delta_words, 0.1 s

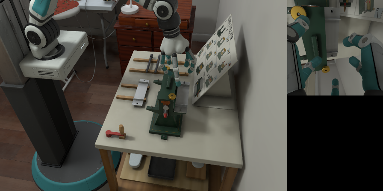R 114 595 807, 22 97 -8, 42 -17 -89, 126, tips 0 -83 146, 36 -12 146, 23 32 147, -53 73 146, -37 -12 147. Base. Camera 835, -3 67 74, 100 5 0

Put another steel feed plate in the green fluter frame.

R left 55 down 8 away 27 tipnear 4 ccw 14 open 18t500493501i523493500m514519500r501499500l478493500 B500500500
